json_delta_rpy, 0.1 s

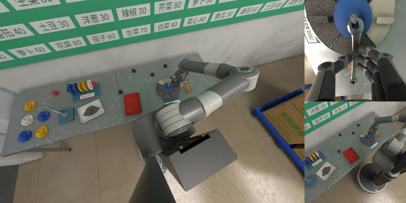R 428 -370 100, 7 -9 -99, 97 -22 9, 11, tips 0 -19 175, 30 16 178, 0 15 178, -30 15 177. Base. Camera -7 131 1029, 36 -17 -92, -44 -90 0

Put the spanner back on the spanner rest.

{"arm": {"position": {"x": -1.3, "y": -4.1, "z": 14.0}, "rotation": {"roll": 0.2, "pitch": -0.1, "yaw": -3.7}, "grip": 0.00}}
